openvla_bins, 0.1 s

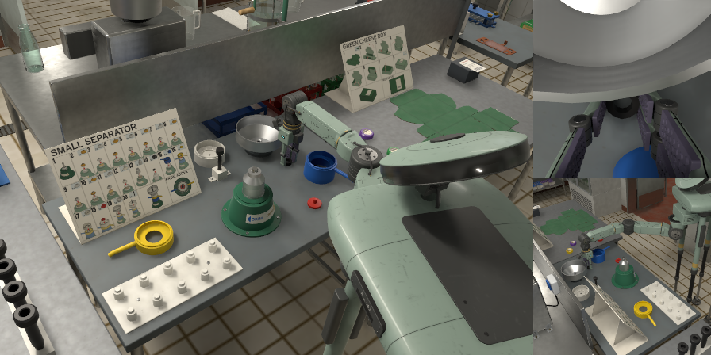R 79 -71 1795, -7 75 65, 70 -42 57, 33. Base. Camera 1130, 8 -76 -65

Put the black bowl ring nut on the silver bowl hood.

128 120 120 128 125 126 46 128 128 128
